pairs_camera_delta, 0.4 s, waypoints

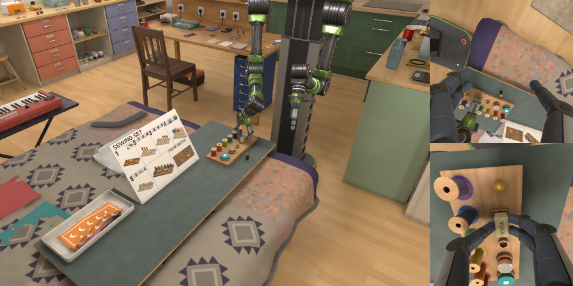R 163 -36 1798, 3 83 55, 83 29 -48, 17, tips 0 -17 144, 12 18 146, -12 17 146. L 381 -105 1541, 0 83 56, -25 54 -80, 100, tips 0 59 146, 12 -58 146, -12 -58 146. Base. Camera 1042, -1 -83 -56

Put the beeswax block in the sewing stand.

R: position x=+0 y=+7 z=+5 rotation rx=+0.0 ry=-0.2 rz=-0.3 grip=-16 thumb thumb_x=+0 thumb_y=+9 thumb_z=-3 index index_x=+0 index_y=-7 index_z=-2 middle middle_x=+0 middle_y=-8 middle_z=-3 | L: position x=+0 y=+1 z=+0 grip=+1 thumb thumb_x=+0 thumb_y=+0 thumb_z=+0 index index_x=+0 index_y=+0 index_z=+1 middle middle_x=+0 middle_y=+0 middle_z=+1 | base forward=+0 left=+0 turn_left=+0.0
